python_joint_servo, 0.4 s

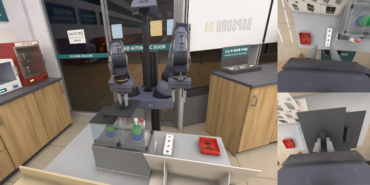R joints -35 53 -16 52 -6 84 25, 570 3 1118, 0 0 -100, 0 -100 0, 17. L joints -26 19 -33 95 -11 68 -2, 454 276 1102, 0 0 -100, -1 -100 0, 44. Torso joints 577. Base. Camera 1234 289 1460, -89 -27 -37, -26 96 -7
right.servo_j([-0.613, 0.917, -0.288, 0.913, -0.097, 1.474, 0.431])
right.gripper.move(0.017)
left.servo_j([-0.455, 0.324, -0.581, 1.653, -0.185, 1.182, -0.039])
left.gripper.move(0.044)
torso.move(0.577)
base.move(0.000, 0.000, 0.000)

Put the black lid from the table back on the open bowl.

right.servo_j([-0.669, 1.001, -0.272, 0.909, -0.081, 1.416, 0.517])
right.gripper.move(0.000)
